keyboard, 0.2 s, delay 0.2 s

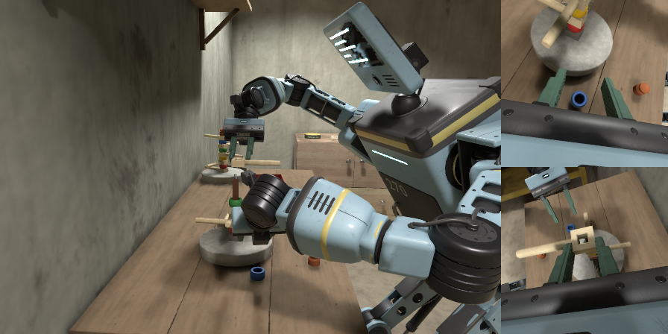R -27 203 973, -10 65 -76, -99 0 13, 32. L 11 343 790, -8 65 76, 99 -1 12, 53. Base. Camera 1225, 0 23 97, 100 0 0

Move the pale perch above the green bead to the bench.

R> d6 f47 w30 x9 L> a11 r20 w23
